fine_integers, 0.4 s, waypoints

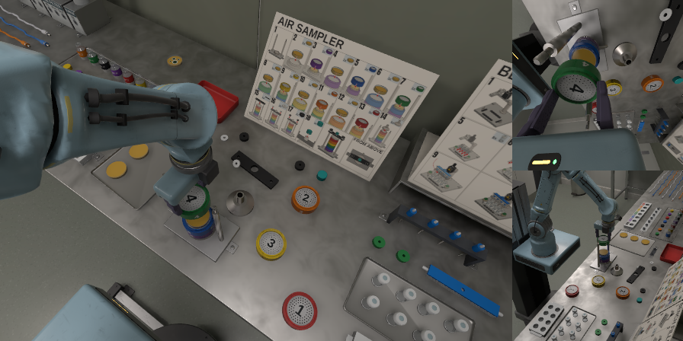R 450 96 183, 0 0 -100, 100 0 0, 62. Base. Camera 285 -125 664, 45 26 -86, 55 -83 4
45033,9583,18295,22137,22246,27,6152,0,0,0

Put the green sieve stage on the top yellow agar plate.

44986,9572,13614,22138,22245,39,5674,1,26,1
